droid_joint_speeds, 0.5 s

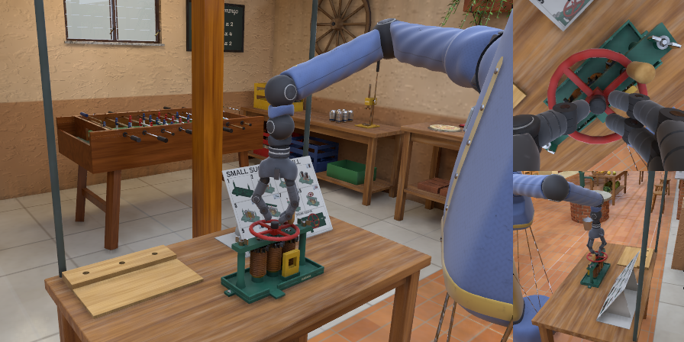R joints 106 61 -124 121 -69 -4 -47, 608 -394 204, 1 0 -100, -97 -25 -1, 20, tips 0 -22 176, 15 21 178, -15 20 178. Torso joints 850. Base. Camera 220 802 685, 34 -90 -27, -93 -36 3

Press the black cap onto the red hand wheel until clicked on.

[-0.02, -0.03, 0.00, -0.04, -0.01, 0.02, 0.00, 0.81, 0.000, 0.004, 0.000, 0.000, 0.000, 0.000, 0.000, -0.003, 0.000, 0.000, 0.000, 0.000, 0.000]
